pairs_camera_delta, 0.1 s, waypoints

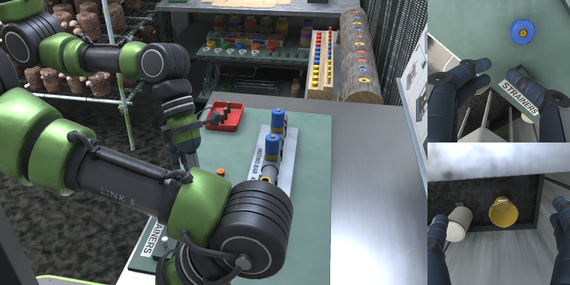R -21 261 548, 4 81 58, 98 9 -19, 126, tips 0 -75 146, 12 74 147, -12 74 147. L -56 65 842, 2 78 62, 45 55 -70, 19, tips 0 18 145, 12 -18 147, -12 -17 147. Base. Camera 617, -4 -81 -58

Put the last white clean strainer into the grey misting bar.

R: position x=+0 y=+0 z=+0 rotation rx=+0.0 ry=+0.0 rz=-0.1 | L: position x=-24 y=+52 z=-71 rotation rx=-0.4 ry=+0.5 rz=+0.4 grip=-1 thumb thumb_x=+0 thumb_y=-2 thumb_z=+0 index index_x=+0 index_y=+0 index_z=+0 middle middle_x=+0 middle_y=+0 middle_z=+0 | base forward=+0 left=+0 turn_left=+0.0
